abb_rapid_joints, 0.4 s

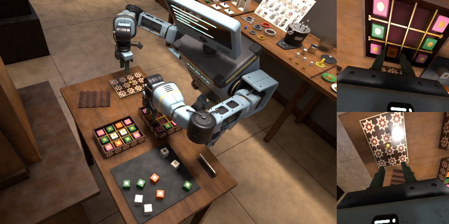R joints 132 68 -85 125 101 -100 60, 413 -308 148, 0 0 -100, 3 100 0, 45. L joints 126 11 -94 105 93 -85 92, 418 -23 63, 0 -1 -100, 3 100 -1, 41. Torso joints 337. Base. Camera 880 624 968, -45 -50 -74, -82 57 11
T_ROB_R: MoveAbsJ [132.1,67.7,-84.9,124.6,101.3,-99.5,59.7], vmax, fine, tool0;
T_ROB_R: g_MoveTo 45.3;
T_ROB_L: MoveAbsJ [126.1,11.1,-94.0,105.0,93.2,-85.5,91.8], vmax, fine, tool0;
T_ROB_L: g_MoveTo 40.6;
Set_torso [336.9];
Set_base [0.0,0.0,0.0];

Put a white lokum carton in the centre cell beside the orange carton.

T_ROB_R: MoveAbsJ [132.7,67.6,-84.5,124.5,101.8,-100.1,59.8], vmax, fine, tool0;
T_ROB_L: MoveAbsJ [129.3,22.8,-93.2,111.0,96.0,-86.9,86.4], vmax, fine, tool0;
T_ROB_L: g_MoveTo 40.3;
Set_torso [332.5];
